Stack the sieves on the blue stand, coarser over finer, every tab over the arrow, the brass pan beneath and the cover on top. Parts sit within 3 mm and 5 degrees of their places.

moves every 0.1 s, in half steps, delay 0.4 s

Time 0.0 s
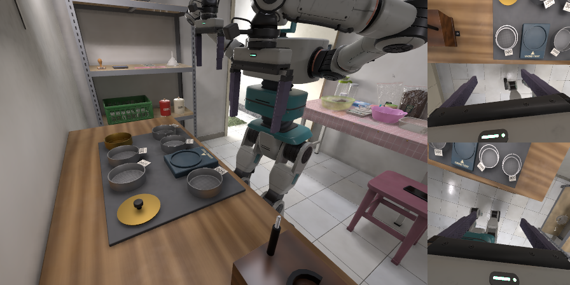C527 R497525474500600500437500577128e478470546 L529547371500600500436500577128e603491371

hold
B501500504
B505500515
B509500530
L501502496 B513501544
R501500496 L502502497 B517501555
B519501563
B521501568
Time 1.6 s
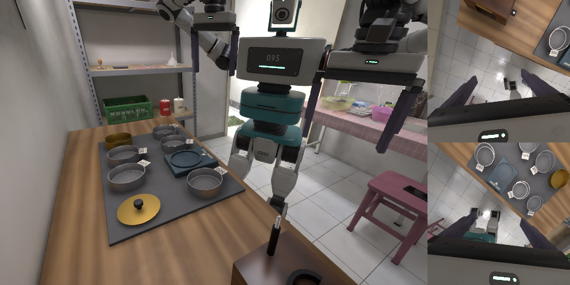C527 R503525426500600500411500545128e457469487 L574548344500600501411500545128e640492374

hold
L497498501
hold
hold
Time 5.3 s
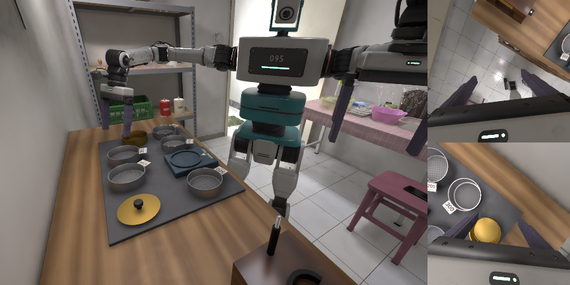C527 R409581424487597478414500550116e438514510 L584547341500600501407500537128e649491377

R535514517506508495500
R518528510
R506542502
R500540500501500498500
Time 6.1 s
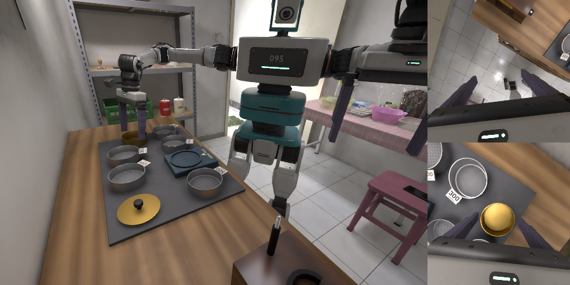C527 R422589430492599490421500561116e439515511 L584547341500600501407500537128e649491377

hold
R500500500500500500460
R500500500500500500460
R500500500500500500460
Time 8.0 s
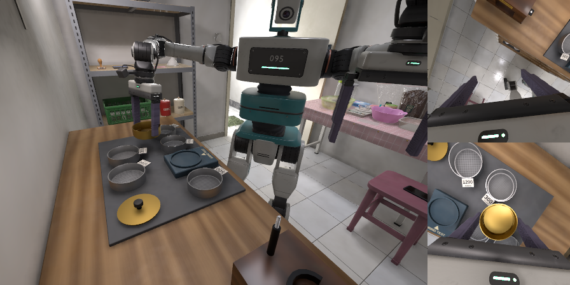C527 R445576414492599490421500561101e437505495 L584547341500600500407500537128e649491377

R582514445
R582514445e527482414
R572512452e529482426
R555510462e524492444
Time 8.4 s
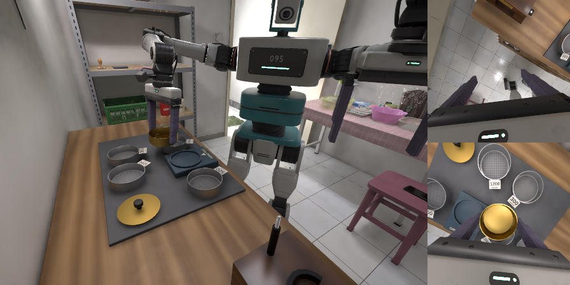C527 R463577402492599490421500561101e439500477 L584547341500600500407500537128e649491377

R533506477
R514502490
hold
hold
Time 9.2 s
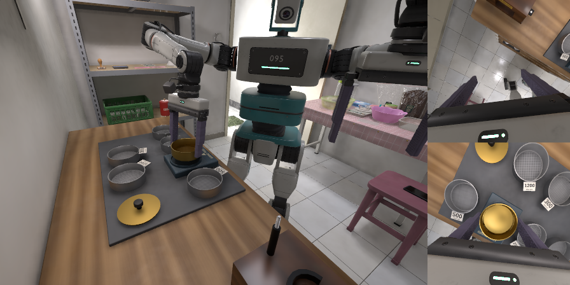C527 R481581390492599490421500561101e446497459 L584547341500600501407500537128e649491377

R495512497
R498516499
R500518500
R500516500
R500510500
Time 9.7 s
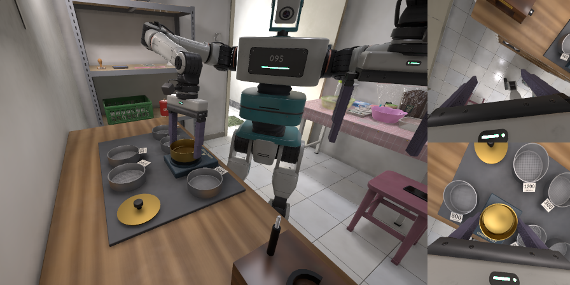C527 R480582390492599490421500561101e446498458 L584547341500600501407500537128e649491377

hold
hold
R500500500500500500516
hold
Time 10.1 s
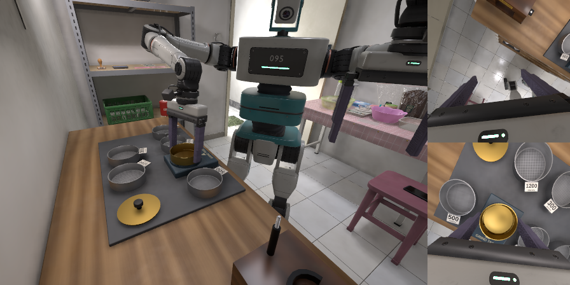C527 R480585390492599490421500561101e446499458 L584547341500600501407500537128e649491377

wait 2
R500496500
R499480502
R493458503
R473442504499508502500
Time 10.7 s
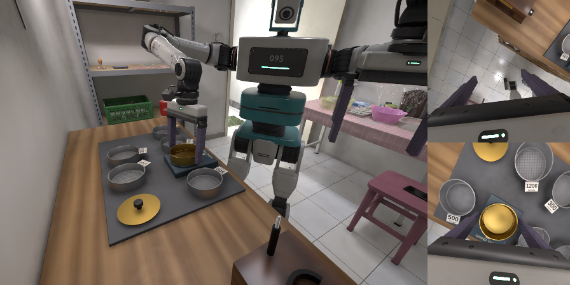C527 R480585390492599490421500561117e446499458 L584547341500600501407500537128e649491377

R451438505498518503500
R426460510497524505500
R409490513497524505500e486502539
R402514513497526505500e485510536
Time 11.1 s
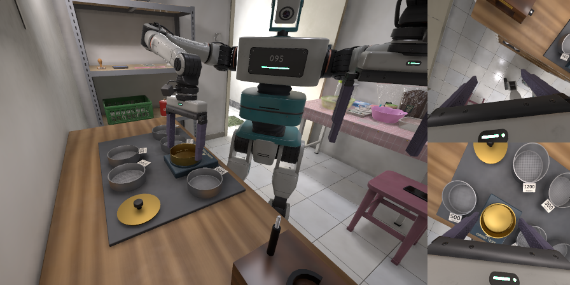C527 R478579390492599489421500562117e445497461 L584547341500600501407500537128e649491377

R403522511495526507500e487516530
R404528512497526508500e488516528
R404528512495526507500
R406528513495524507500
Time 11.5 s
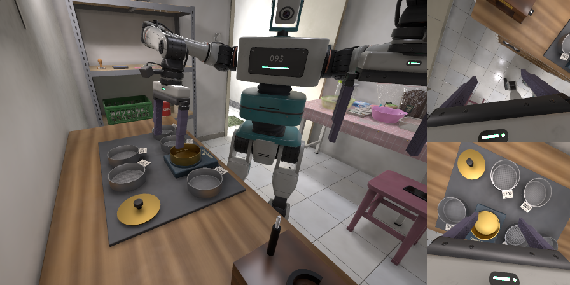C527 R461573392487598489433500575117e442497470 L584547341500600501407500537128e649491377

R409526513495524507500
R426520510497518505500
R447512507498510503500
R473506504
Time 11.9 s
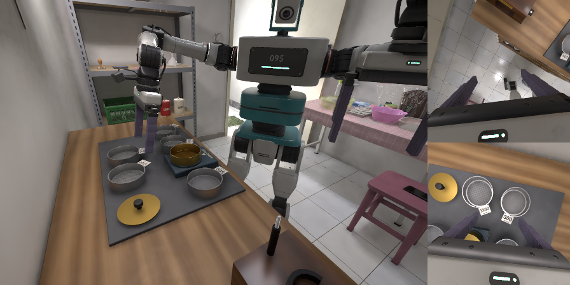C527 R440579395480597489450500586117e439501475 L584547341500600501407500537128e649491377

hold
R500500500502500501500
hold
hold
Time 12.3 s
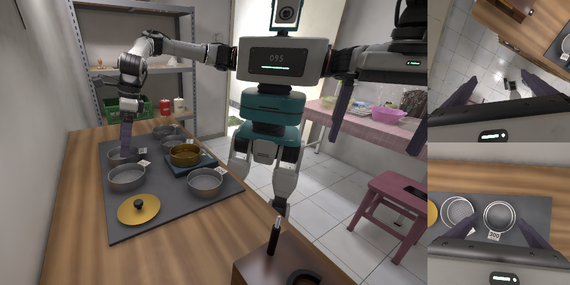C527 R425583397477597489460500592117e438503478 L584547341500600501407500537128e649491377

R501522498
R501544498
R500542500
R500526500
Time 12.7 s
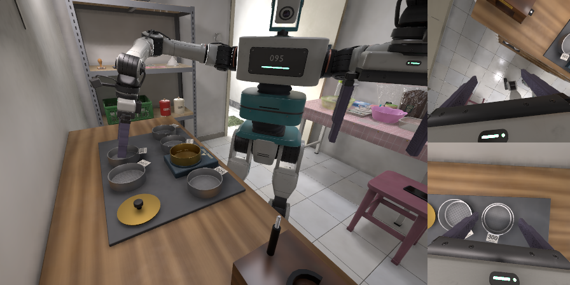C527 R425583397476597490460500592117e439503477 L584547341500600501407500537128e649491377

R502512501
Re501496498
hold
hold
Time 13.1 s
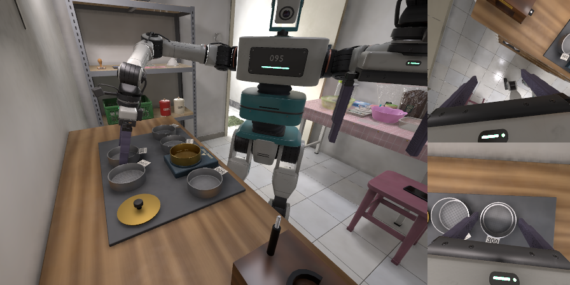C527 R425590396476597490460499592117e438506476 L584547341500600501407500537128e649491377

R500500500498500499460
R500500500500500500460
R500500500500500500460
hold
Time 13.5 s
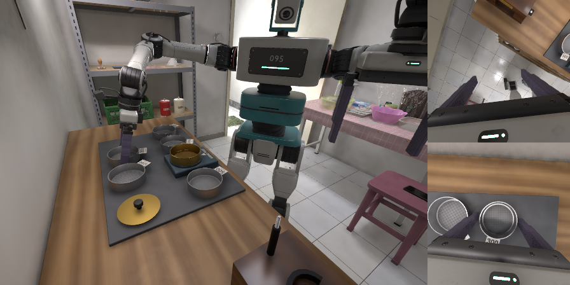C527 R425591396476597490460500592117e439505475 L584547341500600501407500537128e649491377

hold
R500500500500500500460
R500498500500500500490
R507482500500500500490
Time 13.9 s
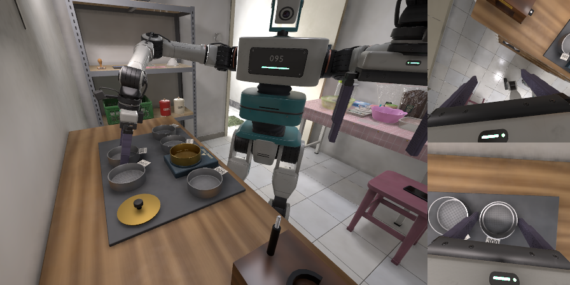C527 R425591396476597490460500592109e438505476 L584547341500600501407500537128e649491377

R518460498500500500490
R537440496500496500500
R555432494500492500500
R569438492500490500500
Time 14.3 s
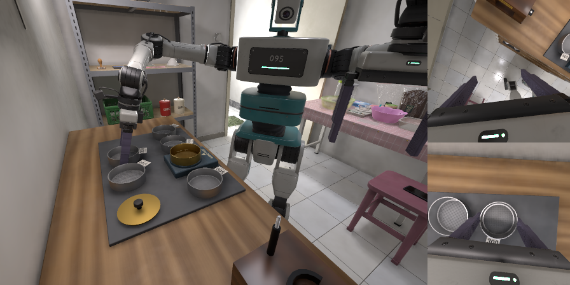C527 R426591397476597490460500592100e438505476 L584547341500600501407500537128e649491377

R580450489501488498500e509470487
R587466490501486498500e511472476
R593480489500486500500e513478470
R594490490500488500500
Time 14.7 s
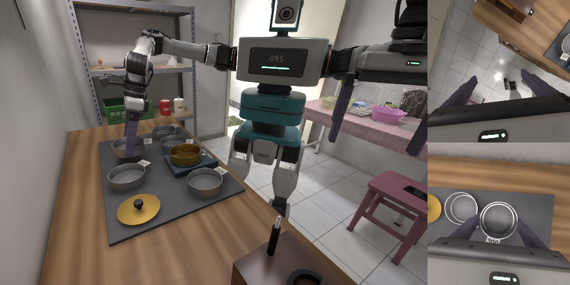C527 R435578395477596488456500590100e439500476 L584547341500600501407500537128e649491377

R596498491501488498500
R597506489501486498500
R593510489500488500500
R573508492498492499500
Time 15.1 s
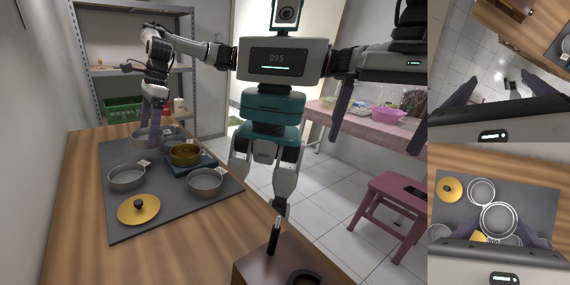C527 R455571393478596486447500585100e442495470 L584547341500600501407500537128e649491377

R552506495499494497500e516490472
R527504496
hold
R500500500
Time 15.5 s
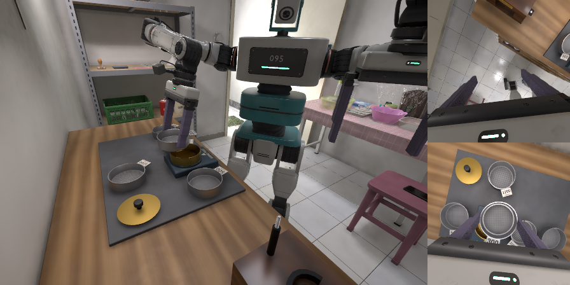C527 R475572391479596485440499580100e446493460 L584547341500600501407500537128e649491377

hold
R500502500
R500510500
R500520500
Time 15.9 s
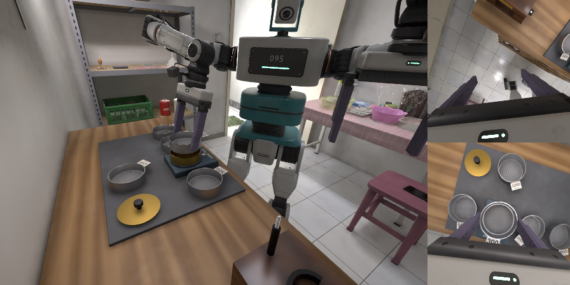C527 R480573390480597484439500579100e448492459 L584547341500600501407500537128e649491377

R498522499
R498518499
hold
hold
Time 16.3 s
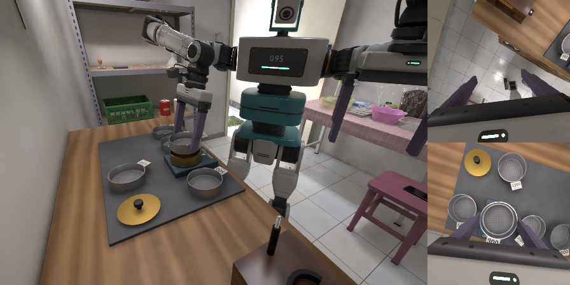C527 R480575390480597484439500579100e448493458 L584547341500600501407500537128e649491377

hold
R500502500500500500516
hold
hold
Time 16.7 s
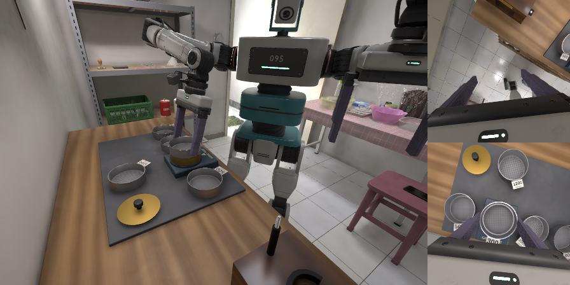C527 R480578390480597484439500579100e447494458 L584547341500600501407500537128e649491377

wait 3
R500496500
R501476498
R506452492500498500500
R515432474500486500500
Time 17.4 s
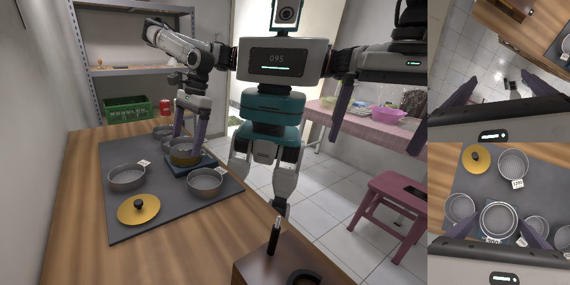C527 R480578390480597484439500579116e447494457 L584547341500600501407500537128e649491377

R526424455500474500500
R540442435500466500500
R547470421500464500500e541486443
R549512417499464502500
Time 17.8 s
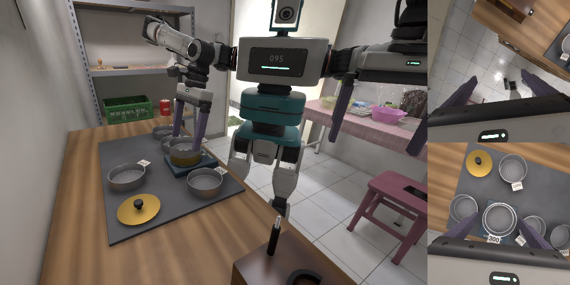C527 R481571389481597484437500578116e448492458 L584547341500600501407500537128e649491377

R545546424499462502500
R535574442498462499500
R526588459498464499500
R513580477497474501500
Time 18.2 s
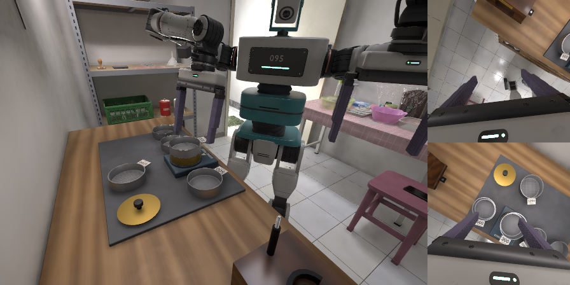C527 R491562372486597479417500556116e457489446 L584547341500600500407500537128e649491377

R506560492497486501500
R501530498498494499500
hold
hold
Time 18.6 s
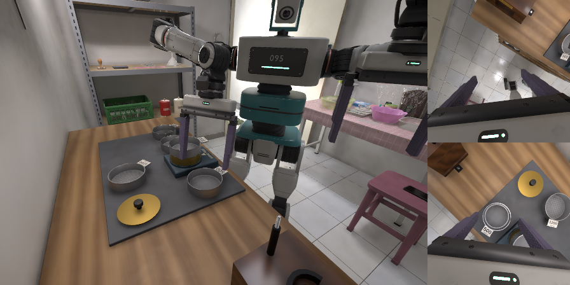C527 R497577362491597477406500535116e460496439 L584547341500600500407500537128e649491377

R500500500
R500504500
R500524500
R499542502
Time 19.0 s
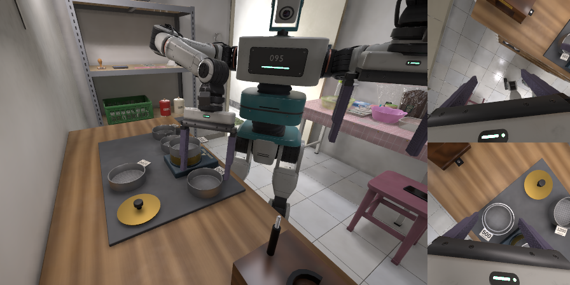C527 R498583362493597475405501531116e460501438 L584547341500600500407500537128e649491377

R499540502
R500528500499500502500
R500514500
hold
hold
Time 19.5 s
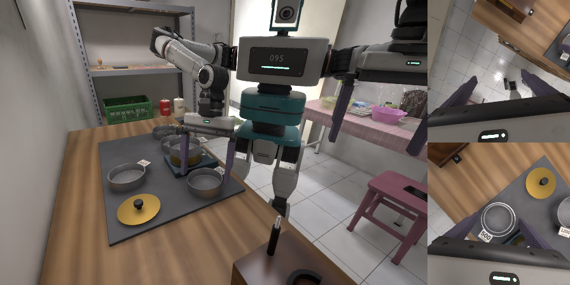C527 R497587362492597476405500531116e460503437 L584547341500600501407500537128e649491377

R500500500500500500460
R500500500500500500460
R500500500500500500460
hold
R500500500500500500460
R500500500500500500490
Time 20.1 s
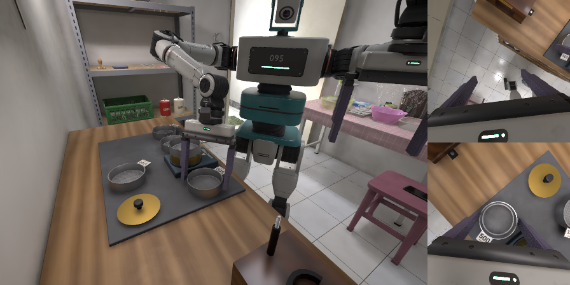C527 R497591362492597475405500531116e460505437 L584547341500600501407500537128e649491377

R500496500500500500490
R500478500500500500490e504480501
R500452500e500472507
R502424501500504500500e500464510
R495406507501510498500e500456514
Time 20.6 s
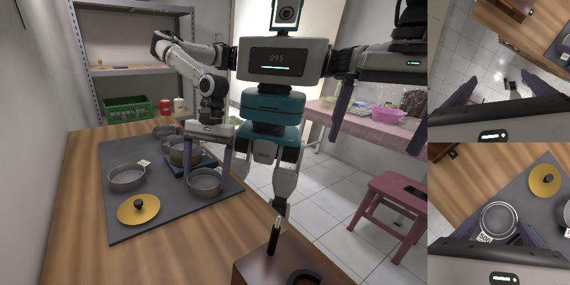C527 R497591362492597475405500531100e460505437 L584547341500600501407500537128e649491377

R486404520501512498500
R477414537500512500500
R465438558502512501500
R454466578502514501500
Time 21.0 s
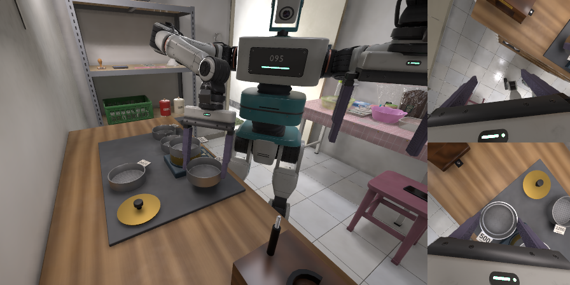C527 R497576362491597475406500534100e460497439 L584547341500600501407500537128e649491377

R449494584500514500500
R451514583501512498500
R459522567503510499500e466512559
R473520547e481504542
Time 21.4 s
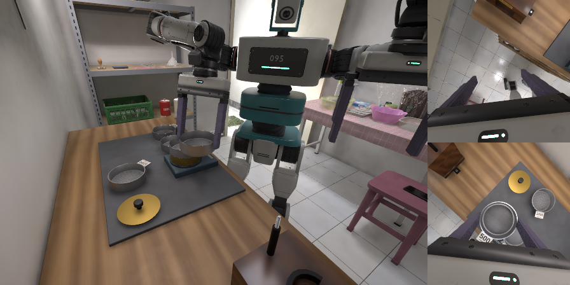C527 R490562375489596476410500543100e453490451 L584547341500600501407500537128e649491377

R487512523502502501500
hold
R499500502
hold
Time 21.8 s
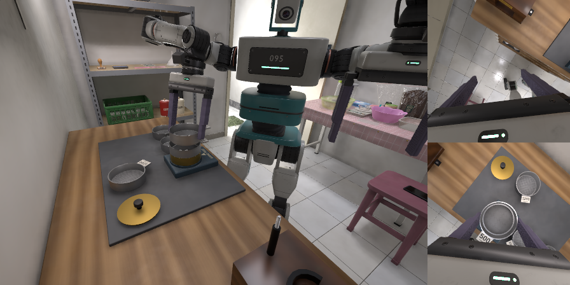C527 R481566389487597477413500549100e445492465 L584547341500600501407500537128e649491377

R500502500
R501510498
R501520498
R500524500
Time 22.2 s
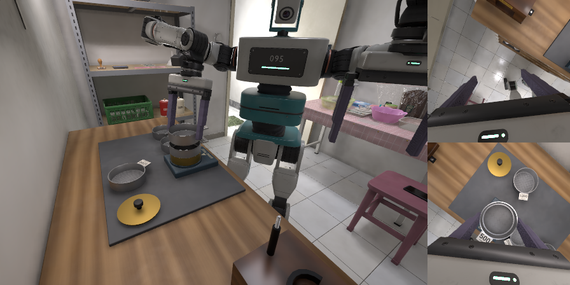C527 R480566390487597478413500550100e445492465 L584547341500600501407500537128e649491377

R500518500
R500508500
hold
hold
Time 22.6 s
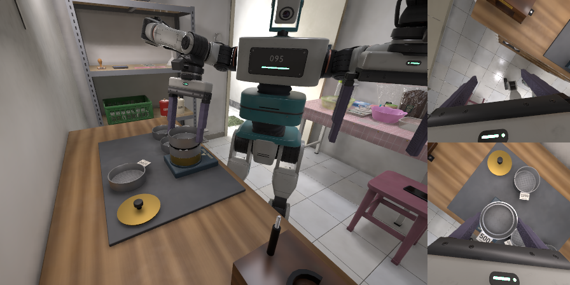C527 R480570390487597478413500550100e444494465 L584547341500600501407500537128e649491377

R500502500500500500516
hold
hold
hold
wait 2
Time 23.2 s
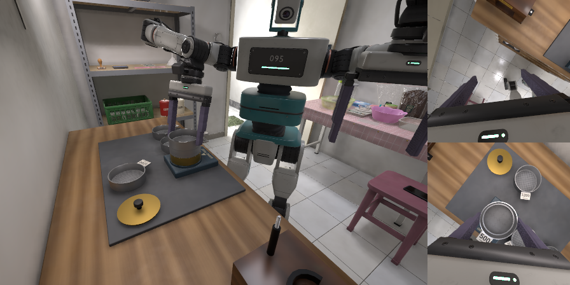C527 R480571390487597477413500550100e444494464 L584547341500600500407500537128e649491377

R499488502
R498466503
R491446516
R480432537500496500500
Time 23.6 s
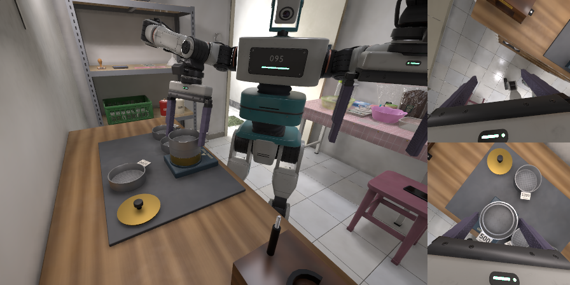C527 R480571390487597478413500550116e444494464 L584547341500600501407500537128e649491377

R469446559500494500500
R457482577500494500500
R451516585503492499500
R453536586503492499500
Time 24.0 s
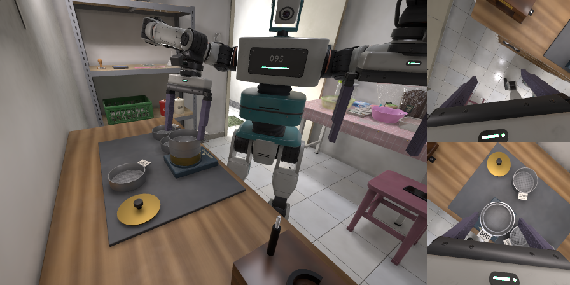C527 R479563393487597477413500549116e443492471 L584547341500600501407500537128e649491377

R455544583502494501500
R456548581500494500500
R456552579500492500500
R456552579502494501500
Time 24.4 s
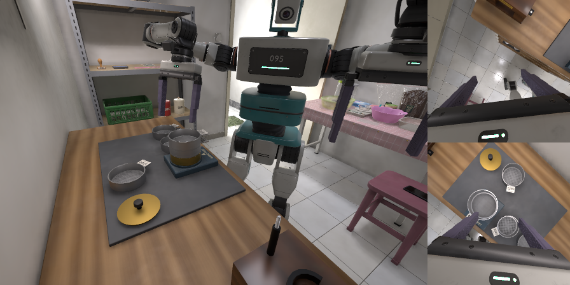C527 R469560410489597477410500544116e438501493 L584547341500600501407500537128e649491377

R456552579502494501500
R456550579502494501500e549572599
R460542572502494501500e552562584
R471530556e545542562
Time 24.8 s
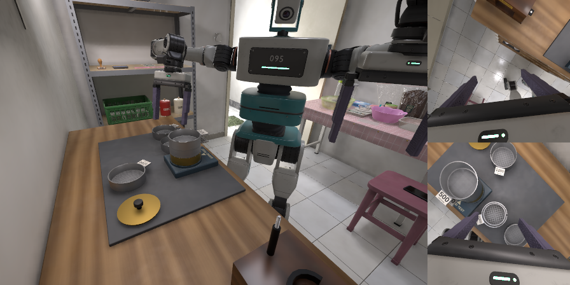C527 R459571427490596476408501539116e440516517 L584547341500600501407500537128e649491377

R482518536
R493508514
R498502503
R498500499500500500500
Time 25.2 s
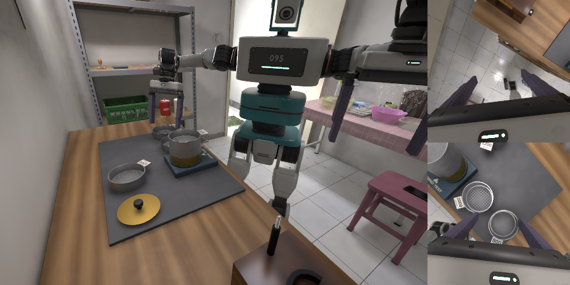C527 R450581444491597475406500535116e451529536 L584547341500600501407500537128e649491377

hold
hold
R500522500
R500542500
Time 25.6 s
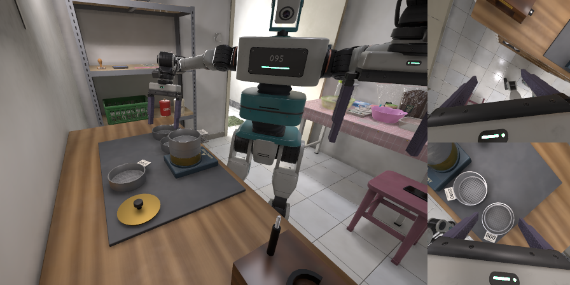C527 R449583447491597476406500535116e453530537 L584547341500600501407500537128e649491377

R500540500
R500528500
R500514500
hold
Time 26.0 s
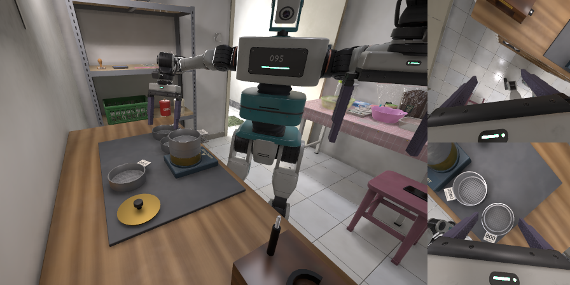C527 R449586447491597476406500535116e453530538 L584547341500600501407500537128e649491377

hold
R500500500500500500460
R500500500500500500460
R500500500500500500460
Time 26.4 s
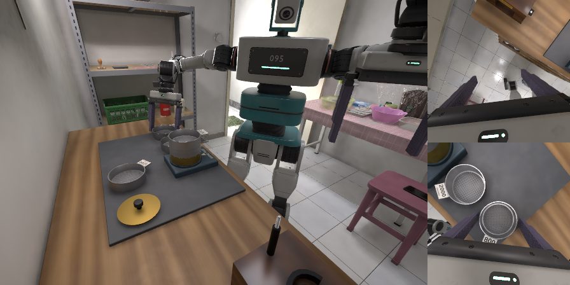C527 R449591447491597476406500535116e453529538 L584547341500600501407500537128e649491377

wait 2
R500500500500500500460
R500496500500500500490
R501476498500500500490e498504496
R505452493500500500490e491504484
R512428479500506500500e474486467
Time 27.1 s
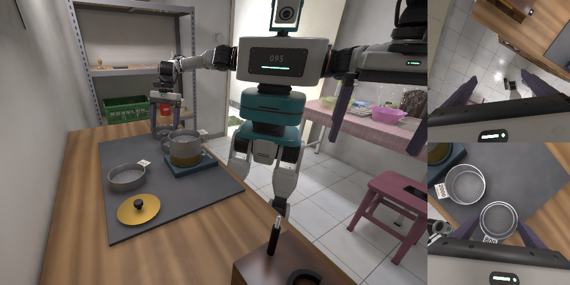C527 R449591447491597476406500535101e453529538 L584547341500600501407500537128e649491377

R519414465500512500500e459468447
R527416450500516500500e450452424
R533424438500518500500
R540438428501518498500
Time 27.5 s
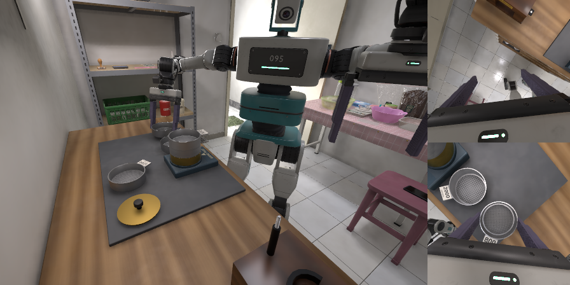C527 R449586446491597476406500535101e453530537 L584547341500600501407500537128e649491377

R544450419500518500500
R547462414498518499500
R550472410498518499500
R551484409498518499500e507430384
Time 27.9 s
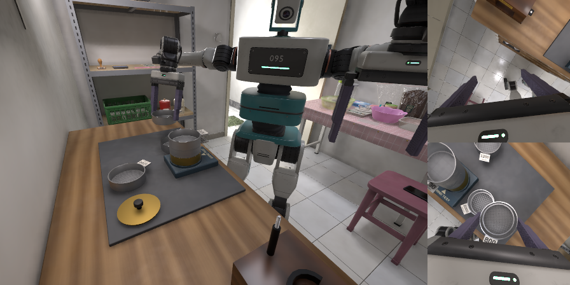C527 R456566434488597478412499547101e440515515 L584547341500600500407500537128e649491377

R551492409497516501500e519438387
R551496409497516501500
R548502412498516499500
R540506428498512499500
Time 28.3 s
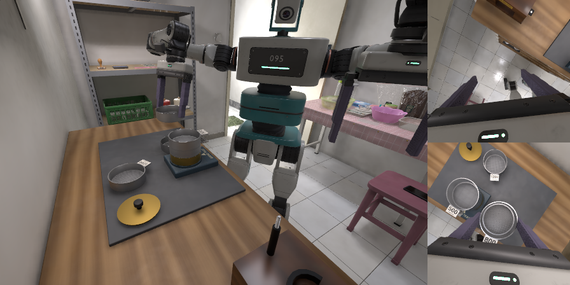C527 R466559415485597480419500559101e438498489 L584547341500600500407500537128e649491377

R528506449498506499500
R514502473
hold
R500500500499500502500
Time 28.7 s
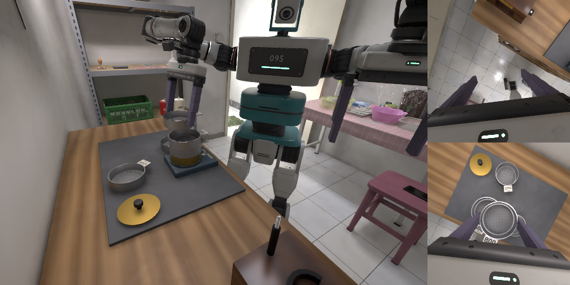C527 R476558397482597482427499568101e444491470 L584547341500600500407500537128e649491377

hold
R499500502500500500500
hold
R500500500
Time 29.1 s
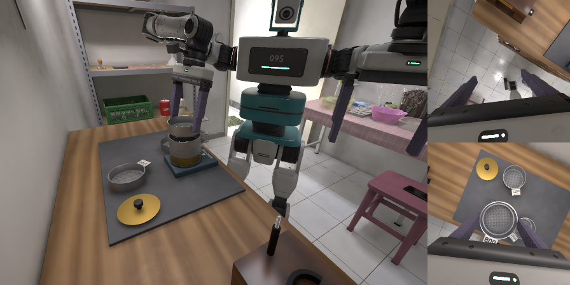C527 R480559390482597482429500570101e447490462 L584547341500600500407500537128e649491377

R500510500
R498520499500502500500
R498522499
R500518500
